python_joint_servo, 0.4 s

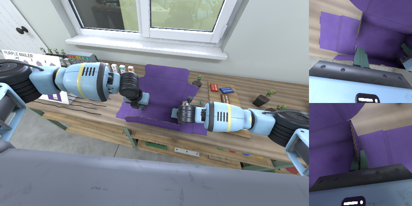R joints 89 31 -98 107 33 -78 95, 508 -123 19, 52 -7 -85, -13 -99 0, 2. L joints 110 33 -103 110 69 -71 75, 488 107 111, 27 -7 -96, -13 -99 4, 0. Torso joints 454. Base. Head 5 52. Camera 158 7 563, 62 5 -78, 9 -100 0
right.servo_j([1.546, 0.536, -1.717, 1.866, 0.584, -1.369, 1.657])
right.gripper.move(0.002)
left.servo_j([1.913, 0.573, -1.798, 1.922, 1.208, -1.235, 1.305])
left.gripper.move(0.000)
torso.move(0.454)
base.move(0.000, 0.000, 0.000)
head.move(0.085, 0.901)

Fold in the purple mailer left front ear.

right.servo_j([1.531, 0.531, -1.731, 1.847, 0.562, -1.353, 1.660])
right.gripper.move(0.000)
left.servo_j([1.936, 0.765, -1.820, 2.046, 1.393, -1.321, 1.187])
